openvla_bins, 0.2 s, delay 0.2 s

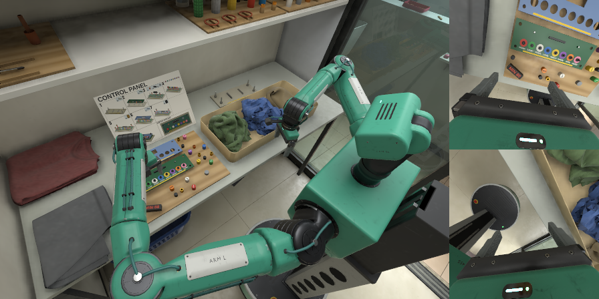R 255 -23 977, -6 62 79, -22 -78 59, 103. L -296 114 819, -7 61 79, 74 -50 45, 110. Base. Camera 1752, 6 -62 -78

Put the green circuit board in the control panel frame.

128 128 128 128 128 128 239 128 128 128 128 128 128 255 143 136 140
